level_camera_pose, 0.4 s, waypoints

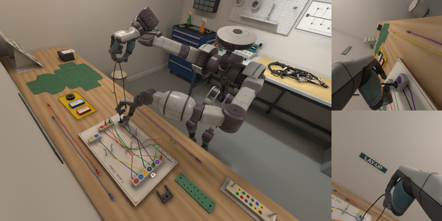R -188 322 659, -29 91 -31, -62 -42 -66, 0, tips 24 51 134, 28 65 135, 9 56 79. L -205 689 664, -42 83 -38, 73 6 -68, 10, tips 24 -36 133, 26 -80 135, 9 -54 93. Base. Camera 777, 7 67 74, 99 -11 0
R453580415471591469438458434000t500500500i500500500m500500500 L449672416458583462573506432010t500500500i500500500m500500500 B500500500

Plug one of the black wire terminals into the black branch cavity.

Rt504522486i504481487 L452665419467590471573505432010i500501500
